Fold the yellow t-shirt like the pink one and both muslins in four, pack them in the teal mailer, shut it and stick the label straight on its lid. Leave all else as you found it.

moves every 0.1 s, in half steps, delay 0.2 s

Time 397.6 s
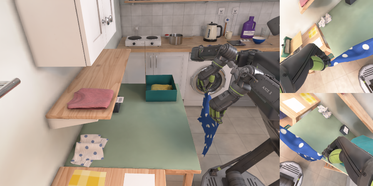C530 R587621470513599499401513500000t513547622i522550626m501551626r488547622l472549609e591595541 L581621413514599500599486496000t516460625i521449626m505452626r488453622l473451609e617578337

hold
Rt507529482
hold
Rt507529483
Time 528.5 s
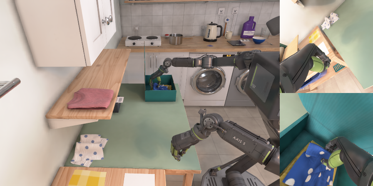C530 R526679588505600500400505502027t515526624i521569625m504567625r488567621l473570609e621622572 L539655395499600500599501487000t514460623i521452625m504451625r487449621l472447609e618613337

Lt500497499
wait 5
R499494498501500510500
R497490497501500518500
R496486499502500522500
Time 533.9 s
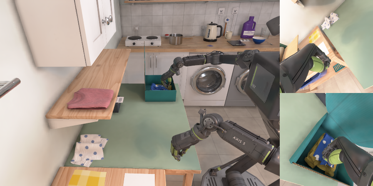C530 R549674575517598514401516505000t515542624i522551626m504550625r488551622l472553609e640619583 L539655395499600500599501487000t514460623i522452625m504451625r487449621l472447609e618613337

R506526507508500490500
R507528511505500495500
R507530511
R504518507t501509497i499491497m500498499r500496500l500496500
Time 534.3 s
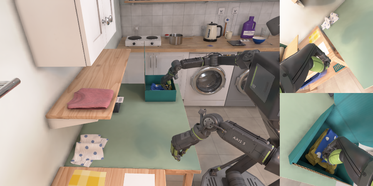C530 R550680576526594521403524507000t515542624i522551626m504550625r488551622l472553609e636621581 L539655394499600500599501487000t514460623i521452625m504451625r487449621l472447609e618613337

Rt503523490i498484493m501494497
Rt505535481i497477489m501491495
Rt506534480i498477488
hold
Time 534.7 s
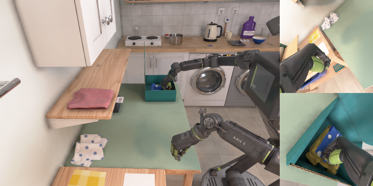C530 R550684578526594522404525508000t514543623i520550625m504549624r488548622l472550609e636623580 L539655395499600500599501487000t514460623i521452625m504451625r487449621l472447609e618613337

R503498503
R505498511500502500500i497478489
R505498517t506531482 Li501498500
R505498519
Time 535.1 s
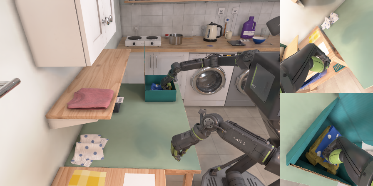C530 R550684578526594522403525508000t514547622i522549625m505550624r488547622l472549609e636623580 L539655394499600500599501487000t514460623i521452625m504451625r487449621l472447609e618613337

R505498519502500499500
R505496519i497477488m500490495
R503496520
R503496520
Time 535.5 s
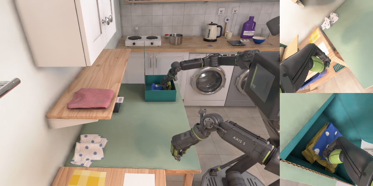C530 R551684583527594522404525509000t513547622i522549625m505550624r488547622l472549609e637622581 L539655395499600500599501487000t514460623i522452625m504451625r487449621l472447609e618613337

R503496518t508530482
R503494518
R503496520m503490495
R503496520
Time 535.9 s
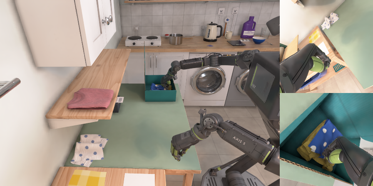C530 R551684587527594523404525509000t512549621i521548625m502549624r488547622l472549609e637621581 L539655395499600500599501487000t514460623i522452625m504451625r487449621l472447609e618613337

R504496514
hold
hold
hold
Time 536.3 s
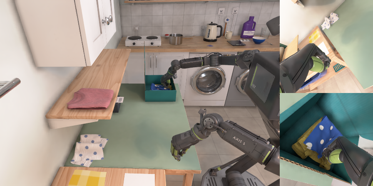C530 R551684591527594523404525509000t512549621i521548625m502549625r488547622l472549609e637621581 L539655395499600500599501487000t514460623i522452625m504451625r487449621l472447609e618613337

hold
hold
Li500498500
hold
hold
hold
hold
Li500498500
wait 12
Li501498500
hold
R502498506 Lt500498499i500497500
R502498514
R503498518
R505498519
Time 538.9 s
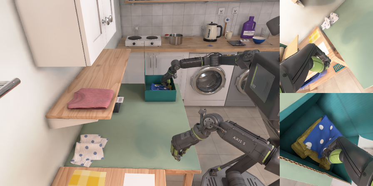C530 R551684592527594523404525509000t512549621i521548625m502549625r488547622l472549609e637621581 L539655395499600500599501487000t514460623i522452625m504451625r487449621l472447609e618613337

R505498519
R505500519
R503500520
R503498520 Li501498500
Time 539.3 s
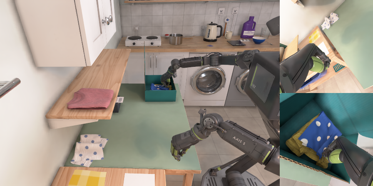C530 R552684596527594523404525509000t512549621i521548625m502549625r488547622l472549609e638621582 L539655395499600500599501487000t513461623i521452625m504451625r487449621l472447609e618613337

R503496518498500501500 Lt501497499
R503496518
R503496518
R503496518 Lt501497500
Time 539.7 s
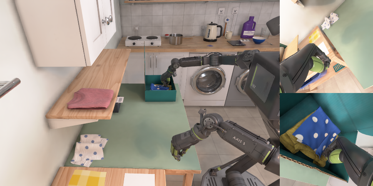C530 R552684600527594522404526509000t512549621i521548625m502549625r488547622l472549609e637620582 L539655395499600500599501487000t514461623i522452625m504451625r487449621l472447609e618613337

R504496514 Li500498500
hold
R502496499
hold
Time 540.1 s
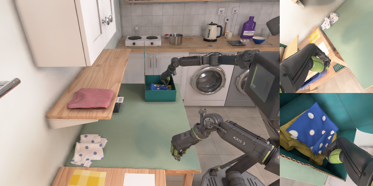C530 R552684604527594522404525508000t512549621i521548625m502549625r488547622l472549609e637620581 L539655395499600500599501487000t514461623i522452625m504451625r487449621l472447609e618613337

Li500498500
hold
hold
hold
hold
hold
hold
Li501498500
hold
Li500497500
hold
hold
hold
Li501498500
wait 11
R501484498
R499472496499498502500
R499464496497498505500
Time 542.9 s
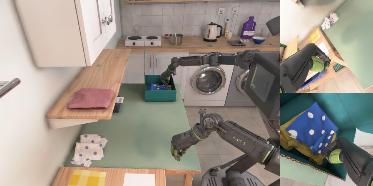C530 R552684604527594522404526509000t512549621i521548625m502549625r488547622l472549609e637620581 L539655395499600500599501487000t514460623i522451625m504451625r487449621l472447609e618613337

R501466496497498505500
R501466498497498505500
R499468498497500505500t504504499i499496498m502498499r500504500l500504500
R499478496t503501499i500498499m502499499
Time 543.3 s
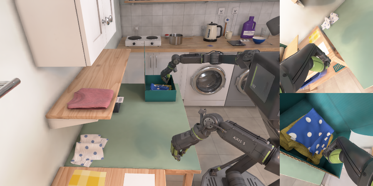C530 R552677604524595521403523507000t512549621i521548625m502549625r488547622l472549609e638618583 L539655395499600500599501487000t514460623i522451625m504451625r487449621l472447609e618613337

Rt502500499i500498499m502499499r500503500
Ri500496499m501499500 Li500498500
Rt501498500i500498500m500500501
R503498497t500498500
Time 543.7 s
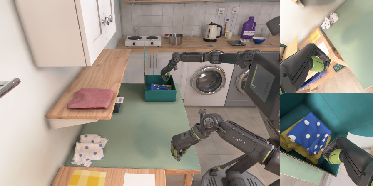C530 R551674604522596520403521507000t513546622i522551626m504550625r488551622l472553609e639617583 L539655395499600500599501487000t514460623i522451625m504451625r487449621l472447609e618613337

R503500489502500499500i500499500
R503500481503500497500e496498499
R501500475503500495500m500501500e493496498
R501500473503500495500
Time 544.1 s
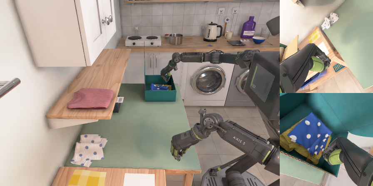C530 R552674602523595520403522507000t513544622i522550626m503550626r488551622l472553609e639617583 L539655395499600500599501487000t514460623i522451625m504451625r487449621l472447609e618613337

R501506475503502497500
R502508479503502497500
R504514482
R503518487
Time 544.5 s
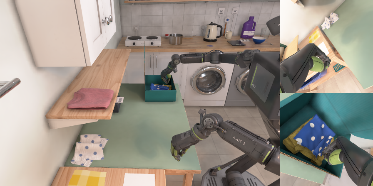C530 R552675597526594522403524508000t513544622i523551626m503550626r488551622l472553609e639617583 L539655395499600500599501487000t514460623i522451625m504451625r487449621l472447609e618613337

R504520491
R504520493
R504520499
R502518508
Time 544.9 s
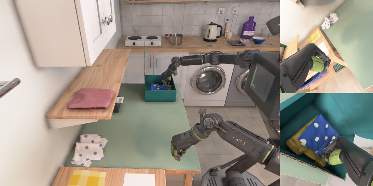C530 R552680595526594523404525508000t513544622i523551626m503550626r488551622l472553609e638618583 L539655395499600500599501487000t514460623i522451625m504451625r487449621l472447609e618613337

R502512516t500499500
R503508518t501505498i499493497m500497499r500496500l500496500
R503502520t503519491i497484493m501493496
R504498522t505531482i497479489m501490494
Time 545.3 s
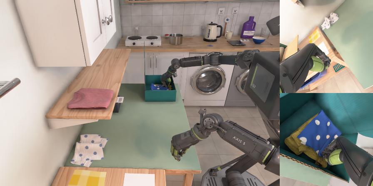C530 R552684597527594523404525508000t513544622i523550626m503550626r488551622l472553609e638620582 L539655395499600500599501487000t514460623i522451625m504451625r487449621l472447609e618613337

R501494520t506531482i498479489m501490494
R500490516t508530483i499479489
R501482510
R502476506t508529483
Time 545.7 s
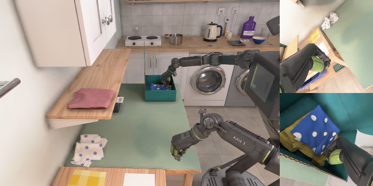C530 R552684602526594523404525508000t511548620i520546624m501550625r488547622l472549609e638620582 L539655395499600500599501487000t514460623i522451625m504451625r487449621l472447609e618613337

R501472502499498502500t507525486i499487493m503491495r500504500l500504500
R499472498497498505500t505517491i500491496m503493497
R501472498497500505500t504509495i501495498m503495498
R501472498497500505500t501501499i500500501m502497499
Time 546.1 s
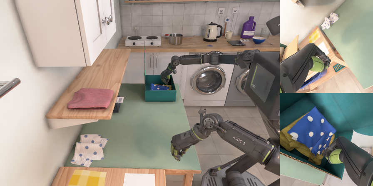C530 R552679603525594522403524507000t512550620i521546624m501551625r488549621l472551609e638618582 L539655395499600500599501487000t514460623i522451625m504451625r487449621l472447609e618613337

R499470498497498505500t499492502i498506502m501499499
R501472498
R501482498499500502500t499494501i500502501
Rt499495501i501503501
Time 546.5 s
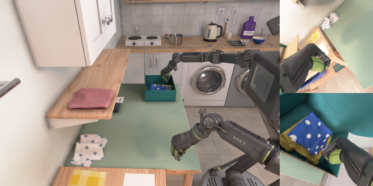C530 R551674603522595520402521506000t514549620i523548625m503551626r488551622l472553609e639617584 L539655395499600500599501487000t514460623i522451625m504451625r487449621l472447609e618613337

Rt498495501i502503501m500499500
Ri502504501
Rt498494501
Rt497494501
R503492495499500502500
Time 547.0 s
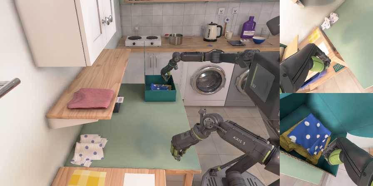C530 R551673603521596520402520506000t514549619i524547625m503551625r488551622l472553609e640616584 L539655395499600500599501487000t514460623i522451625m504451625r487449621l472447609e618613337

R502460479493498512500i501503501 L500498500501500502500
R504424460487498522500 L498500501501500504500
R505406451484496525500 L501500502502500506500
R504412445484496525500 L501498502500500506500
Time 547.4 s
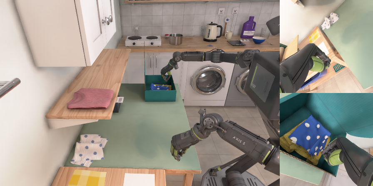C530 R551670601518597517402517505000t514546619i525551626m504549625r488551622l472553609e642615585 L539655395499600500599501487000t514460623i522451625m504451625r487449621l472447609e618613337

R502438431489498520500 L497498503500500506500
R499464413493500514500 L496500507502500506500
R498480401494500510500i500499500 L496502507502500506500t500498499
R498484399494500510500 L498500507500500506500
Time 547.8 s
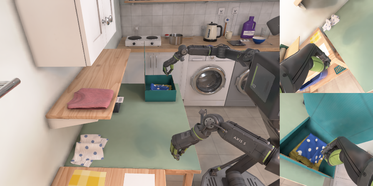C530 R551653588500600507400500502000t514546619i525552626m504549625r488551622l472553609e651608589 L538655396495600500599505487000t514460623i522451625m504451625r487449621l472447609e618614337

R499484397496502509500e489508497 L499500504500500506500
R501484398496502507500i499499500e480510495 L500500506502500506500
R499484399496500507500 L498500507502500506500
R498488399496500509500 L498500507500500506500t501497499
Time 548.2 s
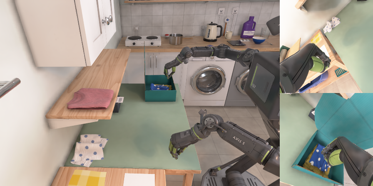C530 R550649567493600504400493503000t514546619i525551626m504549625r488551622l472553609e651608589 L537656397490600500599510487000t514461623i522451625m504451625r487449621l472447609e618615337

R496494400496498509500 L496500507
R492502401498496507500i500499500 L496502509499502504500
R487510400500496506500 L496500507500502506500
R484516401502494506500 L496500507500502506500
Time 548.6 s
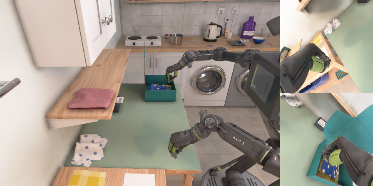C530 R550647545486599501401486503000t514546619i525551626m504549625r488551622l472553609e644613586 L536656399487599500598513488000t514460623i522451625m504451625r487449621l472447609e618616338

R484518401502494506500i499499500 L496500507500502506500
R484518403501494504500 L496502507502502506500
R484516403502494506500t496498501i499498499 L496502507502502506500
R484518403502494506500e443534443 L496502507500502506500
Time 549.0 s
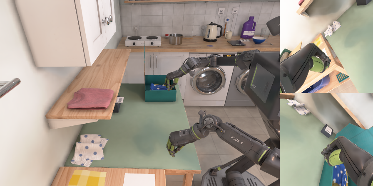C530 R546650523482598501402482499000t514546619i525551626m504549625r488551622l472553609e632624578 L534657401482598500597517486000t514460623i522451625m504451625r487449621l472447609e617618339

R485520400502492506500 L494500510500504506500
R484518403502492506500 L494500510500504506500
R484516403502494506500t498499500 L496502509500502506500
R486516411502494506500 L496502509500502506500
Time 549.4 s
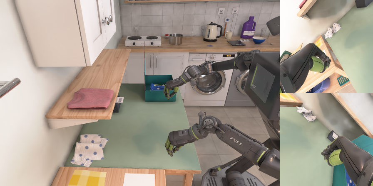C530 R542654502478598501403478494000t513544620i524548625m503550625r488551622l472553609e619632565 L532657403478598501596522484000t514460623i522451625m504451625r487449621l472447609e617619339

R493510444t498499500
R499502482
hold
hold
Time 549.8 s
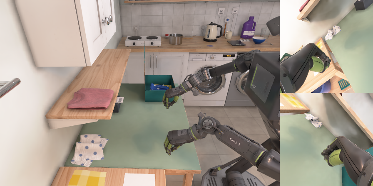C530 R539658484474597502404475490000t512544620i523548625m503550626r488551622l472553609e611638552 L531658404474597501595525482000t514460623i522451625m504451625r487449621l472447609e616620340

Li500498500
hold
R501500504
hold
